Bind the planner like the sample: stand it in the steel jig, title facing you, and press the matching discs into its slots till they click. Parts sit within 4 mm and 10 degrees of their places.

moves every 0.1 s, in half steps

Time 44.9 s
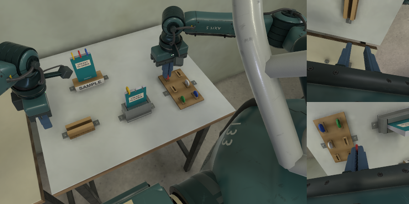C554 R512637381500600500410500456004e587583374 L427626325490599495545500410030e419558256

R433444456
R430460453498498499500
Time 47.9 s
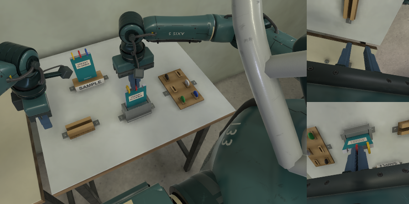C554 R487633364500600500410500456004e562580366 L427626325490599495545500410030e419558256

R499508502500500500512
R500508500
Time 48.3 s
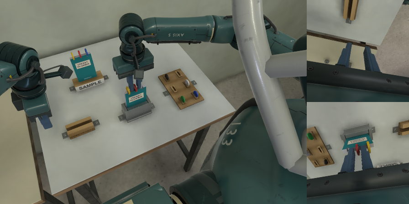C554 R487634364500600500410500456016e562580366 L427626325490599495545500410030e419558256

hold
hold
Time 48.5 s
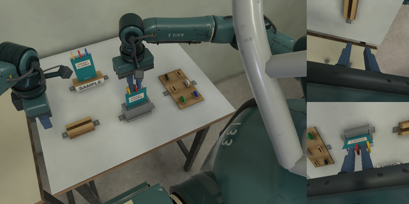C554 R487634364500600500410500456016e562580366 L427626325490599495545500410030e419558256

hold
R502474501
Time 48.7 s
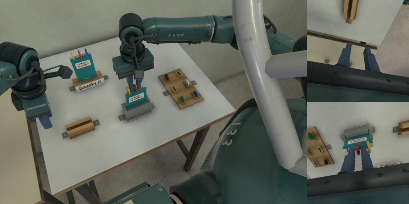C554 R487633364500600500410500456016e562580366 L427626325490599495545500410030e419558256

R508452503
R539456511
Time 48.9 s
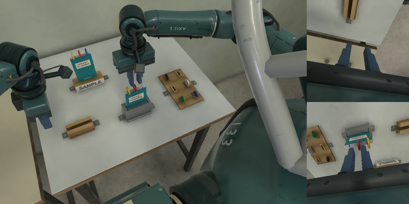C554 R488627364500600500410500456016e563578366 L427626325490599495545500410030e419558256

R575478520
R593502529
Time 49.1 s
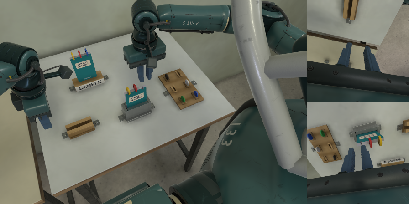C554 R497626367499600500410500456016e570577370 L427626325490599495545500410030e419558256

R596524529500500500500e594522525
R593540526e592530516
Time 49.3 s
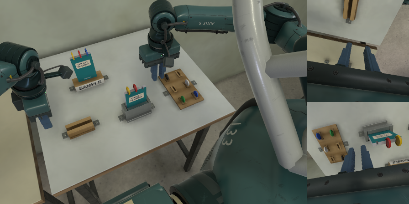C554 R508629370499600500410499456016e581579373 L427626325490599495545500410030e419558256

R588546525
R585550526
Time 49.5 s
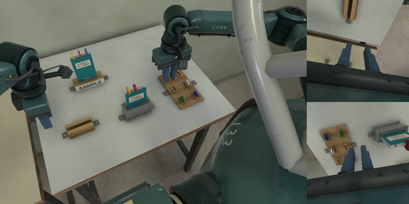C554 R517634373499600500410499456016e590582374 L427626325490599495545500410030e419558256

R585554526
R585554526
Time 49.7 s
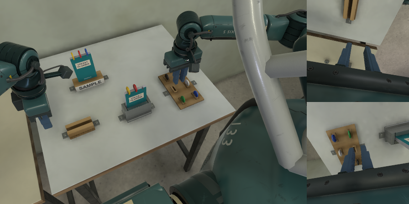C554 R527640376499600500410499456016e600584374 L427626325490599495545500410030e419558256

R585554526501500498500
R578554523
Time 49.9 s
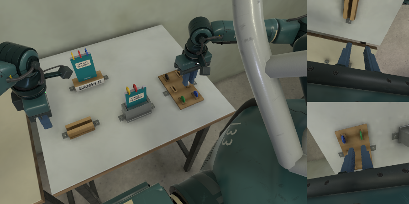C554 R534645378500600500410500456016e609586373 L427626325490599495545500410030e419558256

R569556521
R549552514
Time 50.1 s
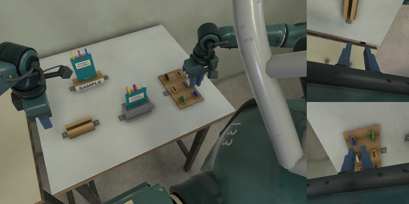C554 R543652381500600500410500456016e615588371 L427626325490599495545500410030e419558256

R530542510
R514522505
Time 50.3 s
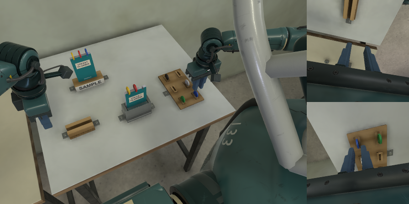C554 R545656381500600500411500455016e618589370 L427626325490599495545500410030e419558256

hold
hold
hold
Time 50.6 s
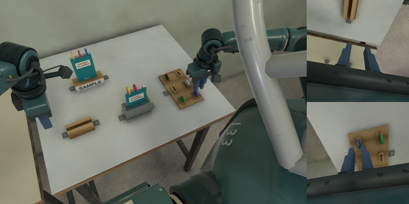C554 R545656381500600500410500455016e619590370 L427626325490599495545500410030e419558256

R497518500
R496536499
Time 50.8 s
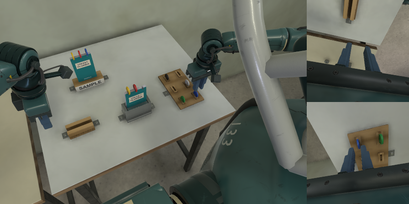C554 R545658381500600500410500455016e618590370 L427626325490599495545500410030e419558256

R498542499
R500534500
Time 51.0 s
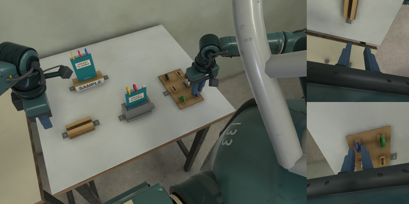C554 R545662381500600500411500455016e618592369 L427626325490599495545500410030e419558256

R500518500
hold
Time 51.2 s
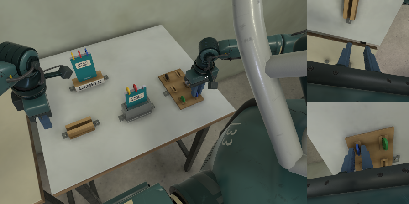C554 R545665381500600500411500455016e617593369 L427626325490599495545500410030e419558256

hold
R500500500500500500484
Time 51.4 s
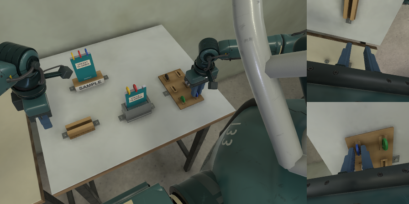C554 R545665381500600500411500455016e617593369 L427626325490599495545500410030e419558256

hold
hold
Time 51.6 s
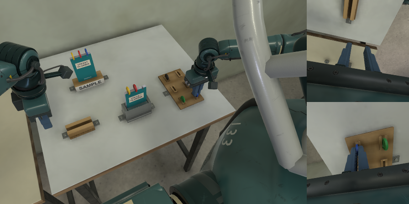C554 R545665381500600500411500455004e617593369 L427626325490599495545500410030e419558256

hold
hold
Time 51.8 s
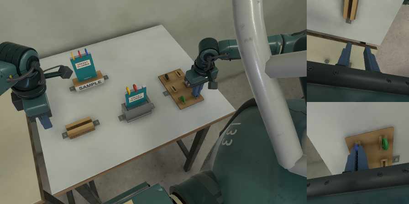C554 R545665381500600500411500455004e617593369 L427626325490599495545500410030e419558256

hold
R500476500
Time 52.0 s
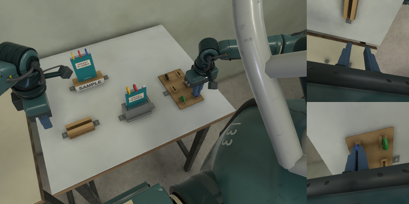C554 R545664381500600500411500455004e617593369 L427626325490599495545500410030e419558256

R498448499
R484426495
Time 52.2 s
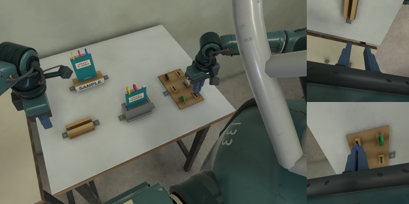C554 R545657381500600500410500455004e618591370 L427626325490599495545500410030e419558256

R468420489
R446426485
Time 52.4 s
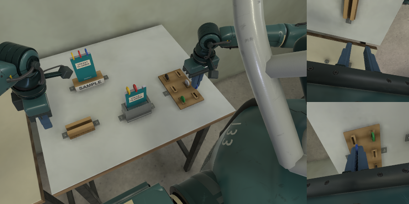C554 R540648380500600500410500456004e616588371 L427626325490599495545500410030e419558256

R431436482
R425442480
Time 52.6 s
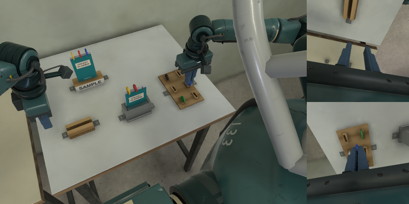C554 R534643378500600500410500456004e609586373 L427626325490599495545500410030e419558256

R424444478
R422446477
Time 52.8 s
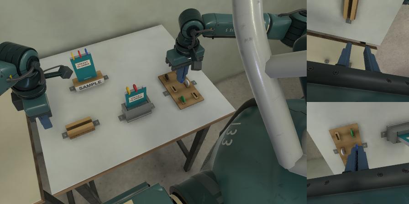C554 R524636375500600500410500456004e601584374 L427626325490599495545500410030e419558256

R421448479
R419458478
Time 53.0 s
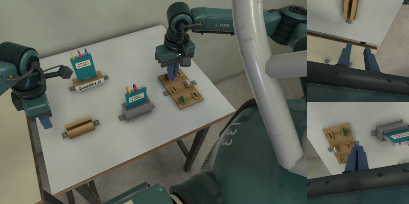C554 R515630373500600500410500456004e592581374 L427626325490599495545500410030e419558256

R418472476
R418488476
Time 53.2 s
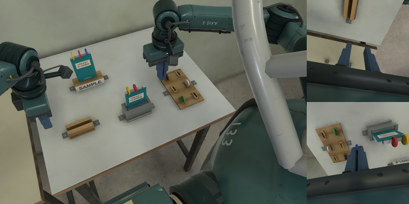C554 R506628370500600500410501456004e583580373 L427626325490599495545500410030e419558256

R419498478499500502500
R431506482
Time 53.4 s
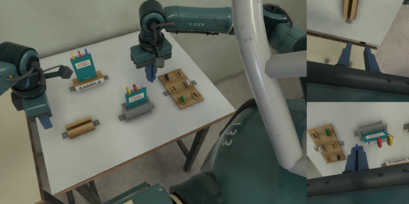C554 R498628368500600500410500456004e574579371 L427626325490599495545500410030e419558256

R448510486
R472508491
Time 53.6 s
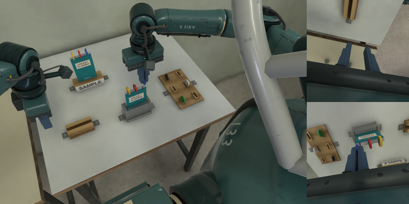C554 R494629367500600500410500456004e569579369 L427626325490599495545500410030e419558256

hold
hold
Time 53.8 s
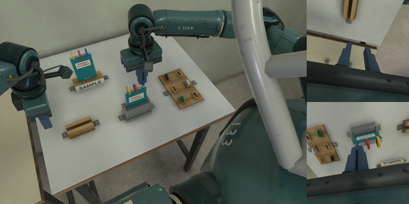C554 R493629366500600500410500456004e568579369 L427626325490599495545500410030e419558256

hold
R499506502
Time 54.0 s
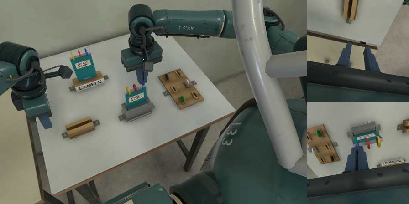C554 R493629366500600500410500456004e568579369 L427626325490599495545500410030e419558256

R497512500
R498516499
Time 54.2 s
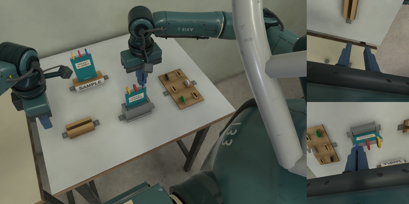C554 R492631366500600500410500456004e568580368 L427626325490599495545500410030e419558256

R500516500
R500516500
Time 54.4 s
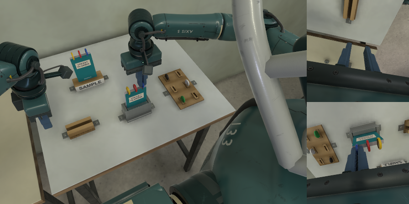C554 R492633367500600500410500456004e568581368 L427626325490599495545500410030e419558256

R500518500
R500518500
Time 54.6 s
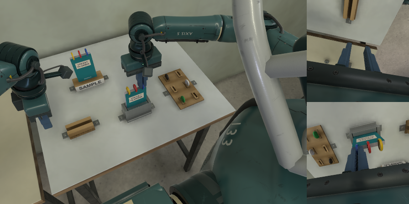C554 R492634367500600500410500456004e568582368 L427626325490599495545500410030e419558256

R500518500
hold
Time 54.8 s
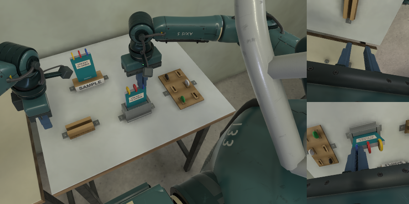C554 R492634366499600500410499456004e568582368 L427626325490599495545500410030e419558256

hold
R500508500
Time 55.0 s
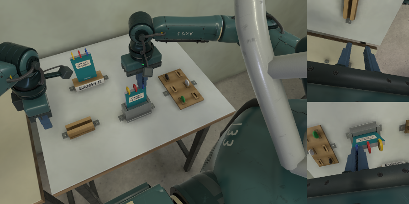C554 R492634366499600500410500456004e568582368 L427626325490599495545500410030e419558256

R500500500
R500492500
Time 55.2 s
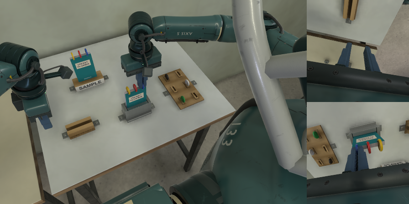C554 R492634366500600500410500456004e568582368 L427626325490599495545500410030e419558256

R500486500
hold
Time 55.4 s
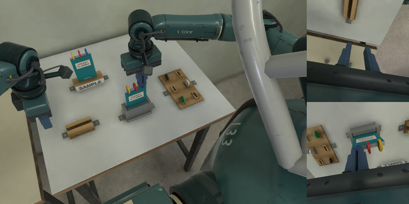C554 R492633366500600500410500456004e568581368 L427626325490599495545500410030e419558256

hold
R502498501
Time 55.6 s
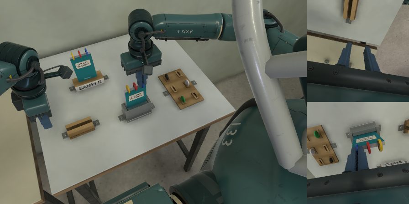C554 R492633366500600500410500456004e568581368 L427626325490599495545500410030e419558256

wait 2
R500500500
R500502500
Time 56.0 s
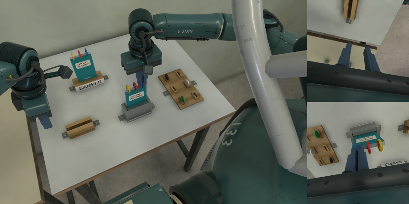C554 R492632366500600500410499456004e568581368 L427626325490599495545500410030e419558256

R500508500
R500512500500500500512
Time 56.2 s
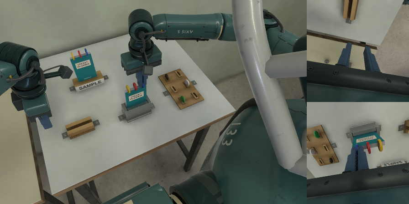C554 R492633366500600500410500456004e568581368 L427626325490599495545500410030e419558256

R500508500
hold
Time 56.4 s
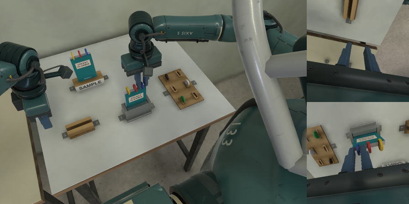C554 R492634366500600500410500456016e568581368 L427626325490599495545500410030e419558256

hold
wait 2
R500480500
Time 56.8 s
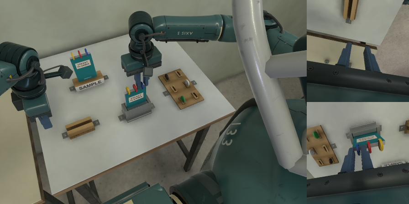C554 R492634366500600500410500456016e568581368 L427626325490599495545500410030e419558256

R503456500
R516438499
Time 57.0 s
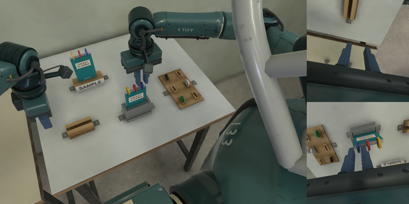C554 R493630366500600500410500456016e568579369 L427626325490599495545500410030e419558256

R530432497
R551438495501500498500
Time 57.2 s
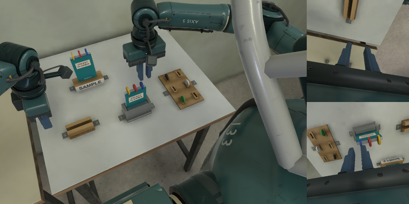C554 R496622366499600500410499456016e571576370 L427626325490599495545500410030e419558256

R563452492
R560464492
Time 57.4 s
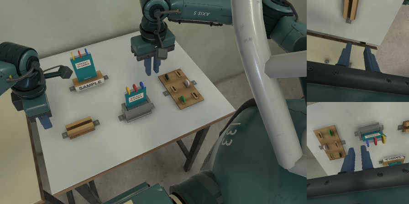C554 R502617365500600501410500456016e576573372 L427626325490599495545500410030e419558256

R546472495e542480511
R527484497e525480506
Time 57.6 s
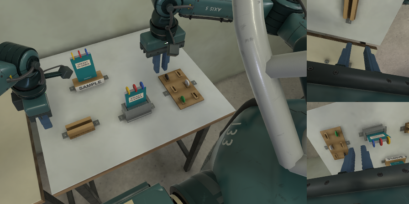C554 R508613365500600500410500456016e581572373 L427626325490599495545500410030e419558256

Re509494502
hold
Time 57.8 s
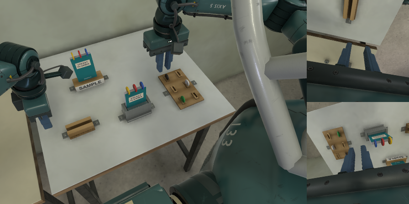C554 R509613365500600500410500456016e582571374 L427626325490599495545500410030e419558256

hold
hold
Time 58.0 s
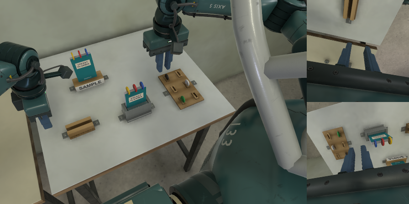C554 R509613365500600500410500456016e582571374 L427626325490599495545500410030e419558256

hold
hold
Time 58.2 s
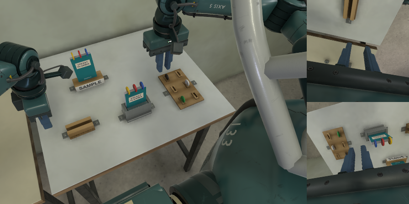C554 R509613365500600500410500456016e582571374 L427626325490599495545500410030e419558256

hold
hold
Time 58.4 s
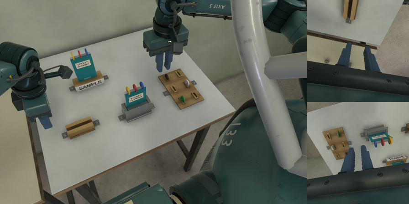C554 R509613365500600500410500456016e582571374 L427626325490599495545500410030e419558256

hold
